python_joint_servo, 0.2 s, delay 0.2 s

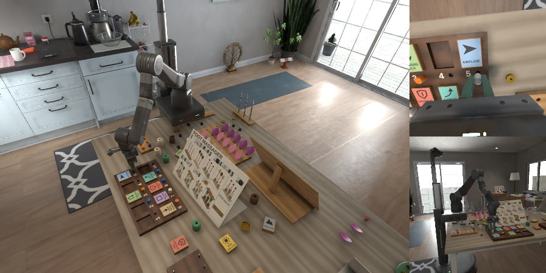R joints 51 61 76 0 44 39, 364 -480 67, 0 0 -100, -100 0 0, 18. Torso joints 532. Base. Camera 1301 -629 1042, -63 42 -65, 53 84 3
arm.servo_j([0.891, 1.059, 1.320, 0.000, 0.761, 0.679])
arm.gripper.move(0.018)
torso.move(0.532)
base.move(0.000, 0.000, 0.000)

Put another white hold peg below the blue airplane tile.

arm.servo_j([0.892, 1.070, 1.322, 0.000, 0.748, 0.678])
arm.gripper.move(0.000)
